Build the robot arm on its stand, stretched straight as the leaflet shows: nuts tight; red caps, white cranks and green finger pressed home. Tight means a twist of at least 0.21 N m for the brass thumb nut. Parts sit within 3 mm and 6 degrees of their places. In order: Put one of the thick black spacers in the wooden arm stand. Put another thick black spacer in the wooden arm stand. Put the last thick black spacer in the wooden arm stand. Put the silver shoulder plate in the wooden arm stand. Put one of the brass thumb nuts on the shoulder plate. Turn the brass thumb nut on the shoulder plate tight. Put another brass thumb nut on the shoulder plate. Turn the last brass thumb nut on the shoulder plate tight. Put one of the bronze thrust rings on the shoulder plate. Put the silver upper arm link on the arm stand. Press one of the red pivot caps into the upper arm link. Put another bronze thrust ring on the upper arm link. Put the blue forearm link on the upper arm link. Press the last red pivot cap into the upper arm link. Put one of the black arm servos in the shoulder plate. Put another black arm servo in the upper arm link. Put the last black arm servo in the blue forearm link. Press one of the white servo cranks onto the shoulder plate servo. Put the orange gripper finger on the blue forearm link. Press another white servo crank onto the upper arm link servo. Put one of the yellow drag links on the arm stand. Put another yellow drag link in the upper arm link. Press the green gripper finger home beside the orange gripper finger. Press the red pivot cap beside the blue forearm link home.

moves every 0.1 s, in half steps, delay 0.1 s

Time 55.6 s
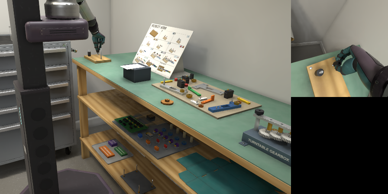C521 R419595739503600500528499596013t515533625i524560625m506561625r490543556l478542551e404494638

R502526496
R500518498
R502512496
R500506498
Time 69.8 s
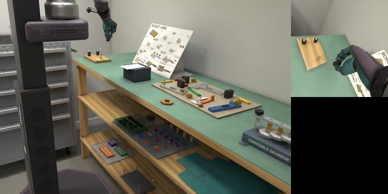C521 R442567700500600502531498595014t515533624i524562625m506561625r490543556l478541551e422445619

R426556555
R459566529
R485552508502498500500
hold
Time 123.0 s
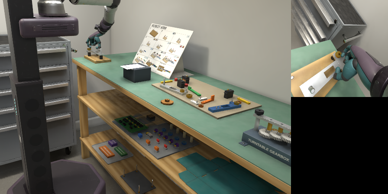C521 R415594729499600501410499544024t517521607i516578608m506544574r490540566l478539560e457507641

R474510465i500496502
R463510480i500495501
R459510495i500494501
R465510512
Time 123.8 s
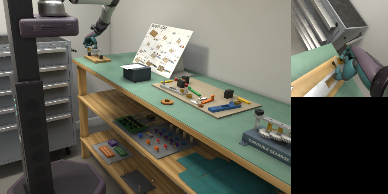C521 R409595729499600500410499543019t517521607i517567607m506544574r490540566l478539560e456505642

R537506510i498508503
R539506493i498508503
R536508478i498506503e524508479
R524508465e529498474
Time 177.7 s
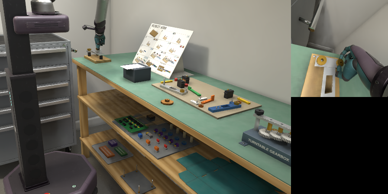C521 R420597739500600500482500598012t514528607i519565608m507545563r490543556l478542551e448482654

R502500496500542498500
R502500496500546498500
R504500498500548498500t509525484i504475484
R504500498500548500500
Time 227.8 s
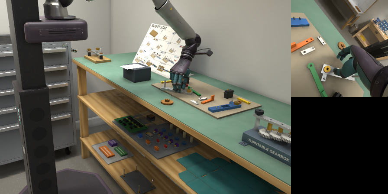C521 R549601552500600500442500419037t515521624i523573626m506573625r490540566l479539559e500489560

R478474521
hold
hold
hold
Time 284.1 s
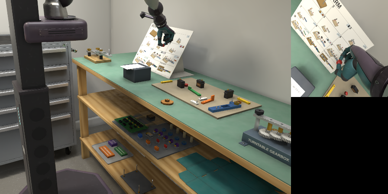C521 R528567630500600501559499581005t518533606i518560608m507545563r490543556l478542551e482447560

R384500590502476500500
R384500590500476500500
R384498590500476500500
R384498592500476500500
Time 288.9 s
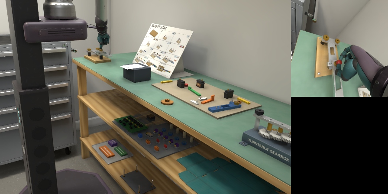C521 R431590709501600506493494600005t517532606i519560608m507545563r490543556l478542551e446469626

R500504498
R498508498
R498510498
R500512496
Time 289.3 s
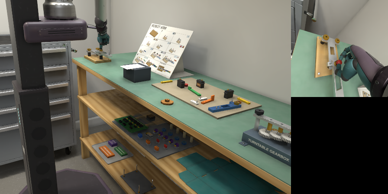C521 R431590709502600506494494600005t518532606i519560608m507545563r490543556l478542551e444469627

R500516496
hold
hold
R500508496500500500500
R500504496
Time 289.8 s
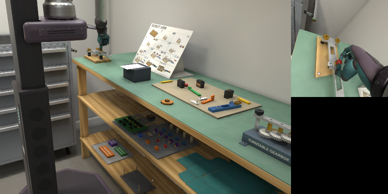C521 R431591709502600507494494600005t518533606i519560607m507545563r490543556l478542551e445470627

R500498496
R500494496
R500492496
R500490496
hold
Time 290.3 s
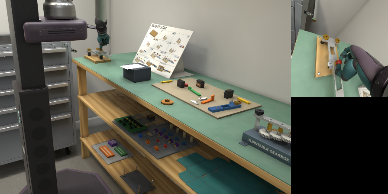C521 R431590709501600506494494600005t518533606i519560608m507545563r490543556l478542551e445469627

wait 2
Rt501503499i501495497
R500494498t500500499i500499500
Rt500498500i500502500
Rt500496501i500504500
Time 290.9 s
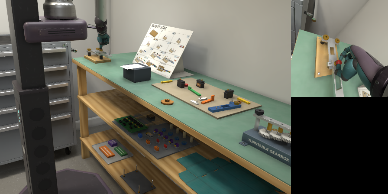C521 R431590709502600506494494600006t518532607i519561609m507545563r490543556l478542551e444469626

Rt499492500i499509499m500499503r500499502l500499501
Rt499492500m500499507r500497503l501498505
Rt499497499i499504499m500498507r500498506l500499504
Rm500500506r500499504l501498504
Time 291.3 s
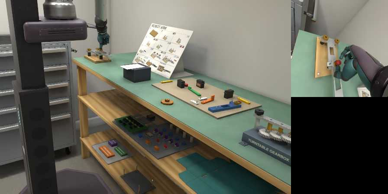C521 R431589709502600506494494600017t517524607i518569608m507544566r490541558l478540552e444469626

Rm500500504r500500503l500499504
Rm500500503r500500502l501499504
R500490496r500500502
R500476496m500500501r500500502
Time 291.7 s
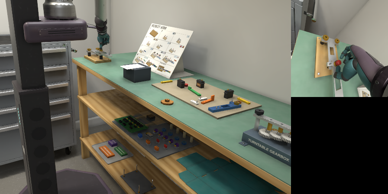C521 R431590709502600506494494600017t517525606i517569608m507543573r490540562l479539558e444469626

R500450496r500500502
R498420496498500500500r500500502
R509400489498504500500
R527392473498514500500
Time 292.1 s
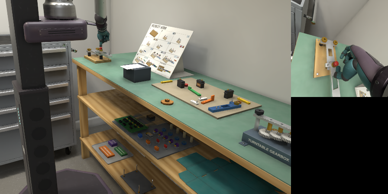C521 R431583709502600506493494600017t517525606i517569608m507543574r490540565l479539559e443463625

R552410449498524502500
R574438431498534502500
R593468417498542502500
R600488410498546502500
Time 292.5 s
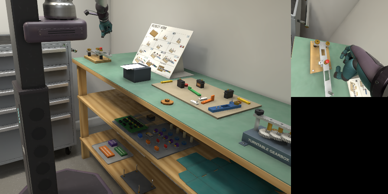C521 R438568703501600505504495600017t517525606i517569608m507543574r490540566l479539559e439449617

R602496407498546502500
R604498405498546502500
R604498405498546502500
R602498405498548502500
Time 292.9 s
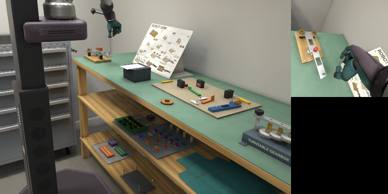C521 R454567689501600504530496595017t517525606i517569608m507543574r490540566l479539559e441443611

R602498405498548502500
R602498405496548500500
R604498405496548500500e508486481
R602498405498546500500e510490483
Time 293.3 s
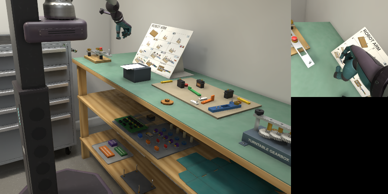C521 R471567674500600503554497584017t517525606i517569608m507543574r490540566l479539559e443440606

R603498403498546500500e512492484
R601500403498546500500e509496491
R602500405498548500500e505500495
R602500407498548500500
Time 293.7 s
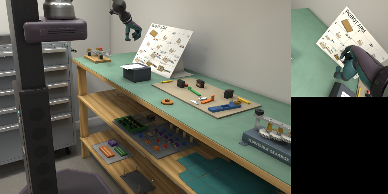C521 R488567659500600502574498567017t517525606i517569608m507543574r490540566l479539559e445438603

R595498414498544500500
R580498424498536500500
R556498445498526500500
R532498466498516500500
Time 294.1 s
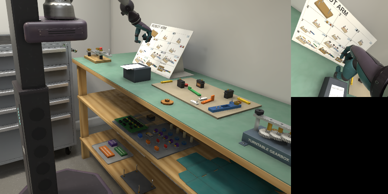C521 R504567645500600501588499547017t517525606i517569608m507543574r490540566l479539559e446439603

hold
hold
hold
hold
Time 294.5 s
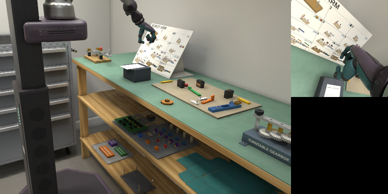C521 R508567641500600500591500540017t517525606i517569608m507543574r490540566l479539559e445439604

hold
hold
B500497500
B500487500
B500472500
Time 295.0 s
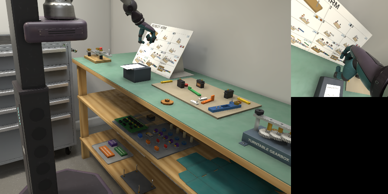C521 R508567641500600500591500540017t517525606i517569608m507543574r490540566l479539559e445439604

B501459500
B501449500
B501442499
B501439499
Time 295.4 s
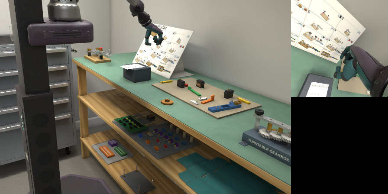C521 R519567625500600500592500540017t517525606i517569608m507543574r490540566l479539559e455439590

B501441500
B501447500
B501456500
B500467500
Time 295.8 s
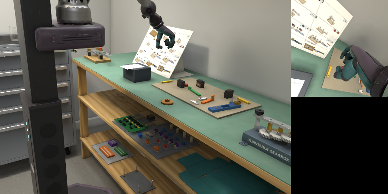C521 R533567604500600500592500540017t517525606i517569608m507543574r490540566l479539559e469439570

B500480500
hold
hold
hold
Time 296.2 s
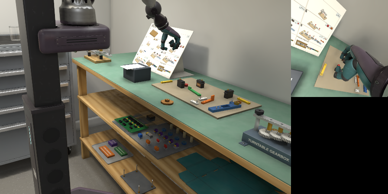C521 R537567598500600500592500540017t517525606i517569608m507543574r490540566l479539559e474439561

hold
hold
R523498475500510500500
R545498456500522500500
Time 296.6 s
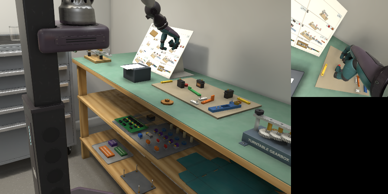C521 R537567599500600500592500540017t517525606i517569608m507543574r490540566l479539559e474439562

R571498433500534500500
R587498419500540500500
R598498410500544500500
R602498407500546500500
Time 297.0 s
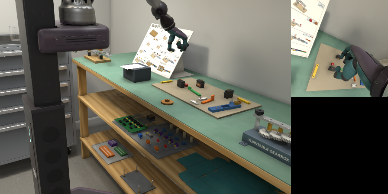C521 R548567588500600500597500523017t517525606i517569608m507543574r490540566l479539559e474442565

R602498407500546498500
R602498407500546498500
R602498405500548498500
R602498405500548498500
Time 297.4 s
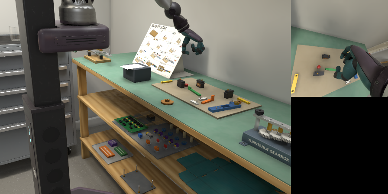C521 R565567574499600500600501497017t517525606i517569608m507543574r490540566l479539559e474451573

R602498405500548498500
R602496405500548498500e546608531
R602498405500546500500e556610517
R602498405500546500500
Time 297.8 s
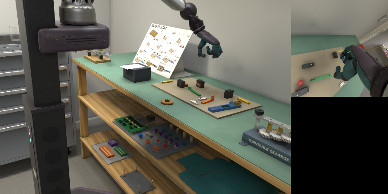C521 R582567559500600500595500470017t517525606i517569608m507543574r490540566l479539559e479467581

R602500405500546500500
R602500405500548498500
R600510406500548498500
R594524410500546498500
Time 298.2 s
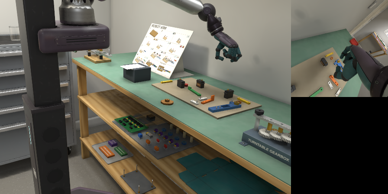C521 R598567544500600500584500446017t517525606i517569608m507543574r490540566l479539559e491484579

R579554422500538500500
R561586440500528500500
R536612462500518500500e545602452
R518624480e530600462
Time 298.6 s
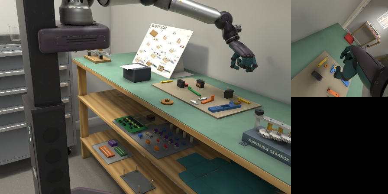C521 R611576532499600500571500430017t517525606i517569608m507543574r490540566l479539559e505498570

R503614492e513586474
R500594498
R498560498
hold
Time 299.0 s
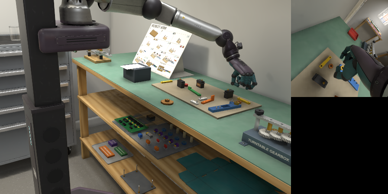C521 R613594531499600500570500428017t517525606i517569608m507543574r490540566l479539559e509513565

R498510498
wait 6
R498498500
hold
hold
R496520498
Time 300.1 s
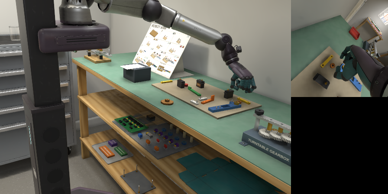C521 R613597531500600500570500428017t517525606i517569608m507543574r490540566l479539559e509515564

R496542498
R496554498
R496554498
R498548500
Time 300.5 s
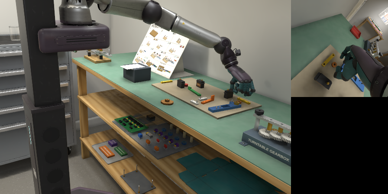C521 R612602531500600500570500428017t517525606i517569608m507543574r490540566l479539559e509518563

R498542498
R498528498
hold
hold
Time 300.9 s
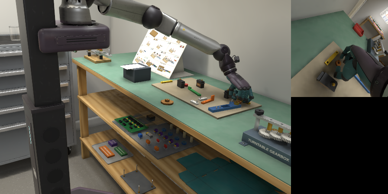C521 R612609531500600500570500428017t517525606i517569608m507543574r490540566l479539559e510523560

hold
hold
Rt500505500i500495500
hold
Ri500495500
